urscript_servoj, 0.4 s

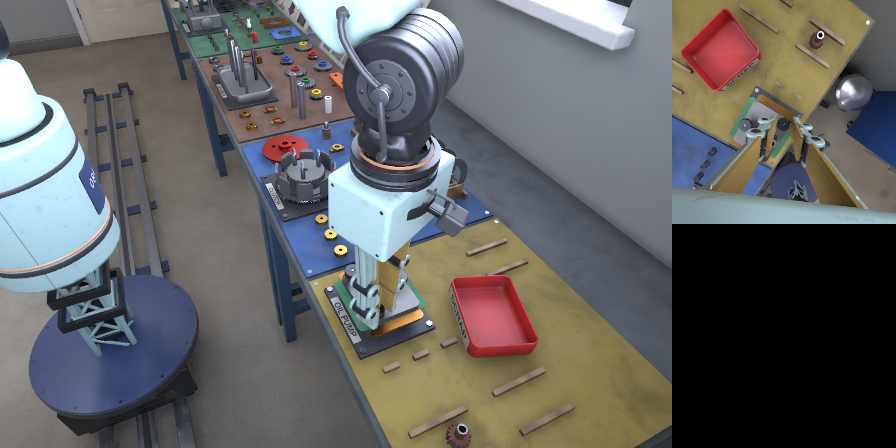R joints 51 44 96 0 40 14, 541 -638 86, 0 0 -100, -91 -41 0, 28. Torso joints 152. Camera 344 -944 584, 29 66 -69, 92 -40 0
servoj([0.8955, 0.7713, 1.6828, -0.0010, 0.6907, 0.2517])
rq_move(214)
set_torso([0.152])

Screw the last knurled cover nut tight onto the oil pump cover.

servoj([0.8945, 0.7695, 1.6870, 0.0004, 0.6883, 0.7247])
rq_move(238)
